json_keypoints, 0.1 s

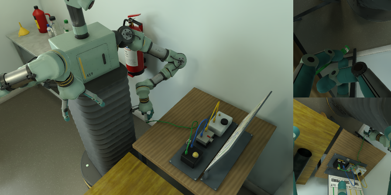R 338 -186 1277, -15 22 -96, -20 95 25, 142, tips 0 -82 147, 71 41 147, -71 41 147. L 222 210 777, 16 -4 -99, -93 -33 -14, 13, tips 0 -29 102, 7 -2 144, -8 -2 143. Base. Camera 1003 -361 1890, -58 43 -69, 63 78 -4
{"right": {"points": [356.5, -212.4, 1393.0, 354.6, -262.6, 1257.2, 322.4, -108.9, 1297.6], "thumb": [0.0, -81.8, 146.7], "index": [70.7, 40.8, 146.7], "middle": [-70.7, 40.8, 146.7]}, "left": {"points": [202.6, 213.8, 895.2, 206.8, 204.1, 774.5, 238.0, 215.0, 779.3], "thumb": [0.0, -28.8, 102.1], "index": [7.3, -2.3, 143.8], "middle": [-7.5, -2.0, 143.5]}, "base": [0.0, 0.0, 0.000]}

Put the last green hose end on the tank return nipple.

{"right": {"points": [356.5, -212.4, 1393.0, 354.5, -262.5, 1257.2, 322.3, -108.9, 1297.8]}, "left": {"points": [202.7, 213.9, 895.2, 197.7, 200.9, 773.1, 247.2, 218.2, 780.8], "thumb": [0.0, -28.7, 102.1], "index": [19.9, -11.5, 147.1], "middle": [-20.0, -11.2, 146.9]}, "base": [0.0, 0.1, 0.000]}
